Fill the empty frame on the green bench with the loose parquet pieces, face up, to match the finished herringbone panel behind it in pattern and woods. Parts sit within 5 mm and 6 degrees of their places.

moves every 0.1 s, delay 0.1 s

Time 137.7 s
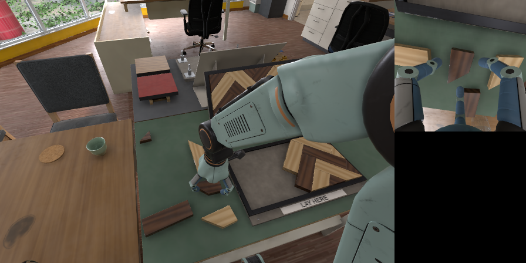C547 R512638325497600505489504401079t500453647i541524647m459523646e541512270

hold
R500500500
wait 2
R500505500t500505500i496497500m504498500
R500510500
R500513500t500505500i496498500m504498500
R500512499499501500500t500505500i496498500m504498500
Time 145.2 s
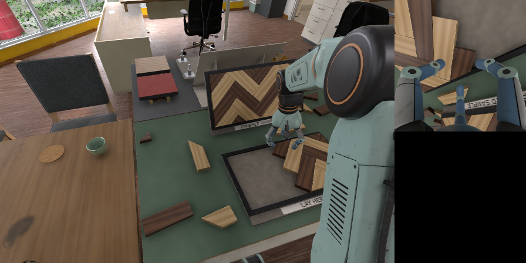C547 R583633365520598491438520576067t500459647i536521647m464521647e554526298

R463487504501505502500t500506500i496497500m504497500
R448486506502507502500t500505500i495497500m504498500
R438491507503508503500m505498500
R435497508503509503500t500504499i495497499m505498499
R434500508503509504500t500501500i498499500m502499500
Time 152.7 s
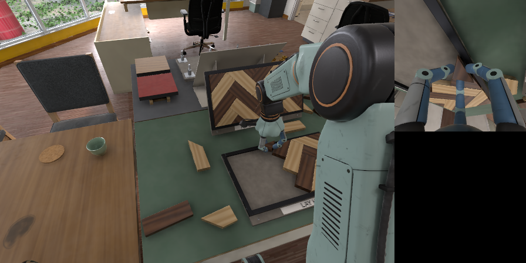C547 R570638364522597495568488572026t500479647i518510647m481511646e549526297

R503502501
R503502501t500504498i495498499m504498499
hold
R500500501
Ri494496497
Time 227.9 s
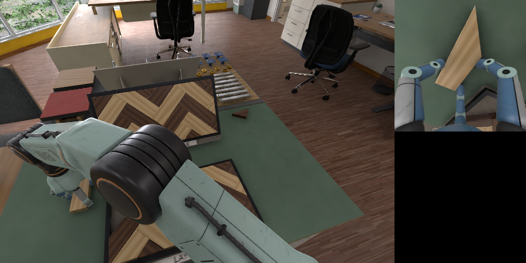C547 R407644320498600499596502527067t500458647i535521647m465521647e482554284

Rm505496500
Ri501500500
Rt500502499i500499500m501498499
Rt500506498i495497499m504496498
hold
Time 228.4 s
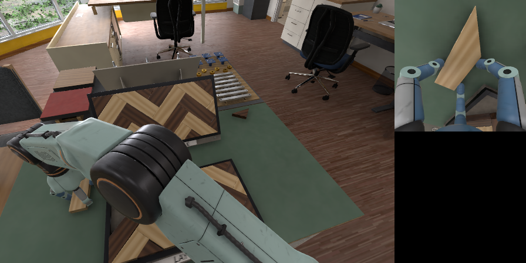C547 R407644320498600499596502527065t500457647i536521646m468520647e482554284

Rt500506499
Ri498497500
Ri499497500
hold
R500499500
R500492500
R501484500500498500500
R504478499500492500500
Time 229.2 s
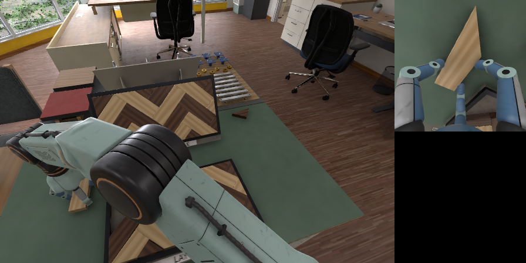C547 R407643320498600499596502527062t500458646i533520646m469519646e482554284

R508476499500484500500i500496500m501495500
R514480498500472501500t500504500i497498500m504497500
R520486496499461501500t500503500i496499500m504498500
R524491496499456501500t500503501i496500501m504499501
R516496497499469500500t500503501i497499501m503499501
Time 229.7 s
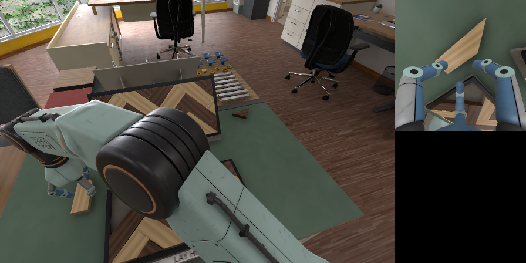C547 R413632319497600498577503564051t500465646i531517646m473515646e489544283

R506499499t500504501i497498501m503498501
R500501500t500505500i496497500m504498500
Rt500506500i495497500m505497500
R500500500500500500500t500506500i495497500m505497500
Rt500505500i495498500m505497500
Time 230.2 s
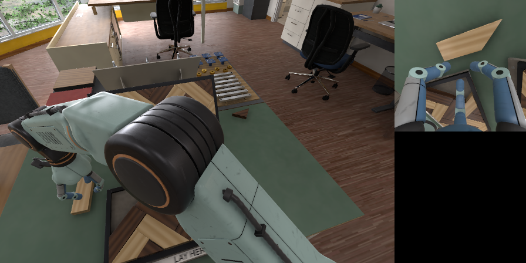C547 R417631318498600496557504582039t500471647i525514647m478512647e492541283

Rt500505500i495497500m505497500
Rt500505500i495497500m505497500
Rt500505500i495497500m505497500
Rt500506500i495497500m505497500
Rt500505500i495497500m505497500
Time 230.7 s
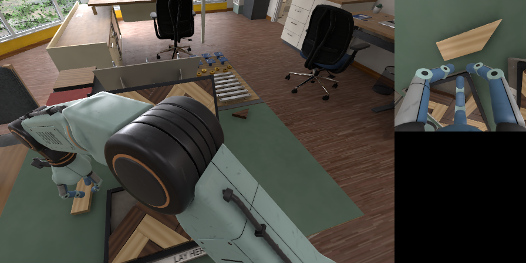C547 R417631318498600497557504582023t500479647i518510647m486508647e492541283

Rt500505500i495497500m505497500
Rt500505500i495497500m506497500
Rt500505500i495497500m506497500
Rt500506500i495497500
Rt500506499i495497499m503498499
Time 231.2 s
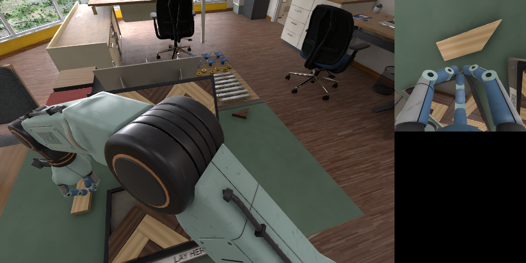C547 R417631318498600497557504582008t500487647i512507647m492504647e492541283

Rt500495499i503502499m492504499
R499501500500502500500t500484499i515509499m482510499
R498502500500505500500t500473501i525515500m474515500
R497503500500509500500t500465500i532518500m472517500
R496503500500512500500t500473500i525515500m474515500
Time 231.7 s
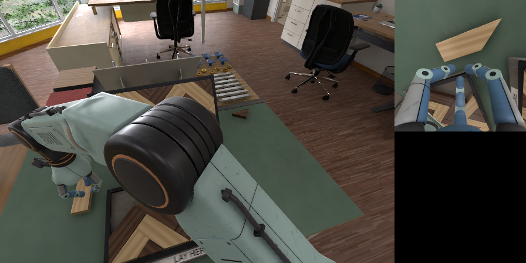C547 R417632318498600497560504580031t500475647i521512647m480511647e491542283

R495504500500514500500t500483499
R494505500501515500500
R494505500501515499500
R494505500500515499500i501500500
R494505500500515500500
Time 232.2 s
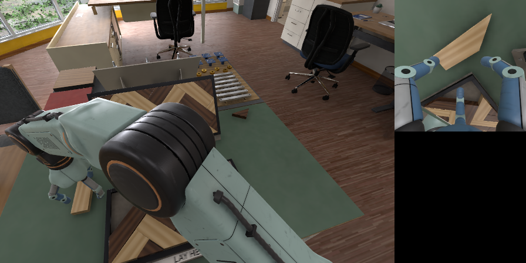C547 R414634318498600498579503562089t500447646i545527647m455526647e489544283

R494505500500514500500
R494505500500514500500
R494505501500515500500
R495504501501514500500
R496504500501512500500
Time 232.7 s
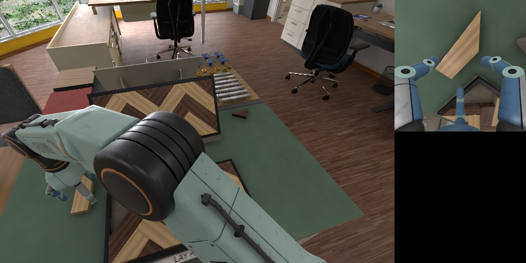C547 R411637318498600498593503537089t500447646i545526647m455526647e486548283

R497503500500509500500
R498502500500506500500
hold
hold
hold
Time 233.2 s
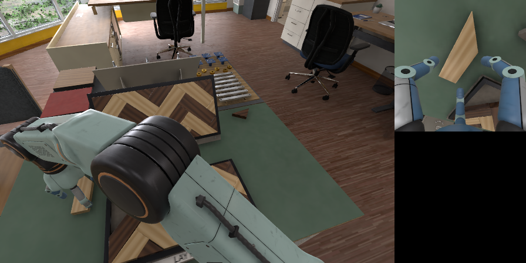C547 R409638318498600499597502523089t500447646i545526647m455526647e485549283

hold
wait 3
R500505500t500505500i496497500m504498500
R500510500
R500512501t500505500i496498500m504498500
R500512501t500505500i495498500m504497500
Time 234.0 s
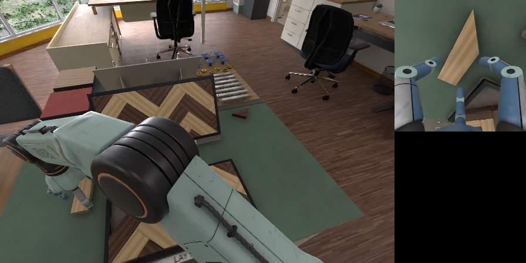C547 R409641318498600499597502523082t500451646i542524647m458525647e485550283

R500509500t500505500i495498500m504497500
R500505500t500505500i496498500m504497500
R500502500t500505500i496497500m505498500
Rt500505500i496497500m505498500
Rt500499500i496497500m505498500
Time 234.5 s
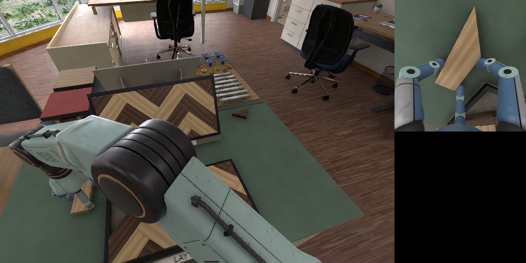C547 R409644318498600499597502523069t500458647i537521647m463522647e484551284

Rt500499500i500499500m505497500
Ri501500500m504497500
Rm504496500
Rm505496500
Ri499499500m501498499
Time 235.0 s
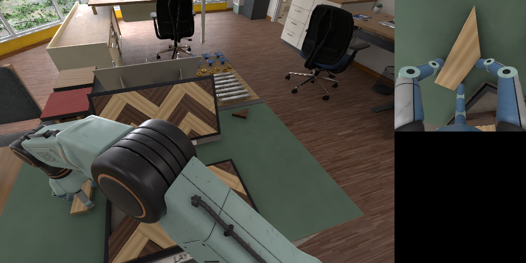C547 R409644318498600499597502523066t500456647i536521647m468519647e484551284

Rt500505499i494497499m504497498
hold
Rt500506499m504497499
Ri498497499m503496499
Ri499497500
Rm502496500
R500498500
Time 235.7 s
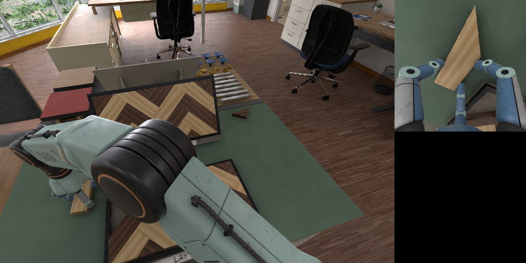C547 R409644318498600499597502523061t500457646i532520646m471519646e484551284

R500492500
R501485500500499500500
R503478499500493500500i500497499m501495499
R507476499500484500500
R513480498499471500500
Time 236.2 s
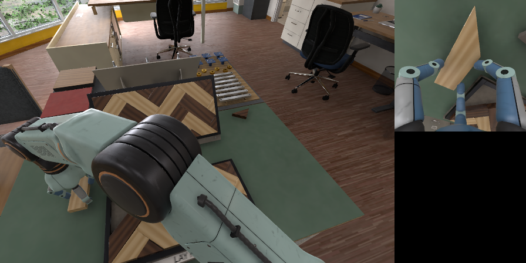C547 R410638318498600499596502527061t500457646i532519646m471518647e486549283

R519486497499459500500
R522491497499454501500
R524494497499452501500
R524497496499452500500
R524499496498452500500
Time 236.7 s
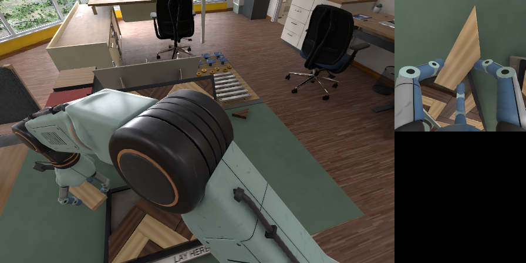C547 R420631317498600497552504585061t500457646i532519646m471518646e494538282

R524499497498451499500
R524499497498451499500
R524502496498450499500
R523503496499451499500
R521505497499454499500
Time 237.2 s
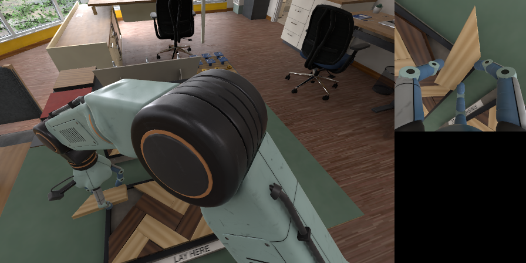C547 R435631314504600494454507588061t500457646i532519646m471518646e501532281

R518507497499460499500
R513506498499471499500
R508503499499481499500
R504501499499491499500
hold
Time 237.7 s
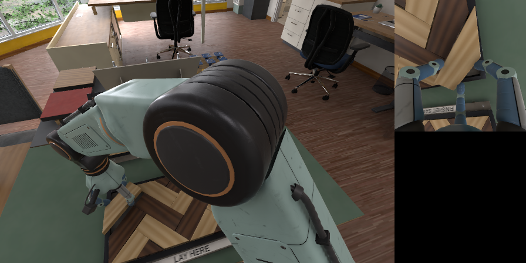C547 R443634313507600496413509549061t500457646i532519646m471518646e505529280

R500500500500500500500
hold
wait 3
R499505500500499500500
R499509500
R499510500
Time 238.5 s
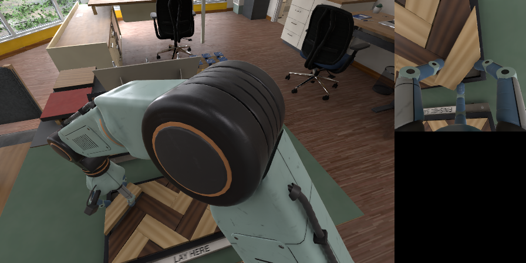C547 R442636313508600496412509548061t500457646i532519646m471518646e504529280

R500509500
R501506500
R502502500
R502500500
R502500500
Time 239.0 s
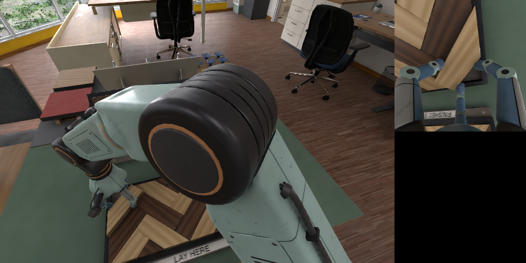C547 R443639313508600496412509548061t500457646i532519646m471518646e503531281

R501502500500500499500
R500503500499500497500
R499503501498500496500
R499504501497500496500
hold
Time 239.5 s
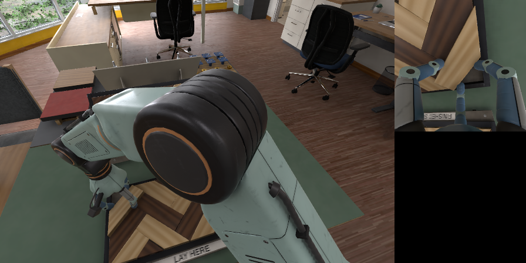C547 R443640313512599494413513547061t500457646i532519646m471518646e501532282

hold
hold
Rt500503500i500498500m501498500
R500500500t500499500i500500501m500499500
Rt500498500i502501500m498501500
Rt500496500i504502500m496502500
